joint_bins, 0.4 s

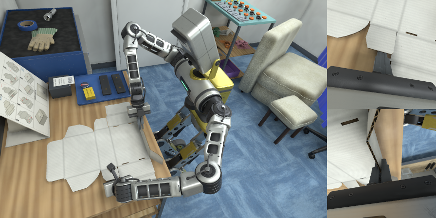R joints 121 17 -128 118 -66 29 -9, 341 31 57, -1 43 -90, -100 0 1, 3. L joints 94 55 -111 76 -48 59 -83, 526 268 26, 11 -57 -82, -99 -7 -9, 0. Torso joints 297. Base. Camera 535 647 902, -31 -61 -73, -93 35 10

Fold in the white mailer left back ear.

128 125 126 128 124 125 132 0 156 118 114 149 113 124 165 0 128 128 128 128
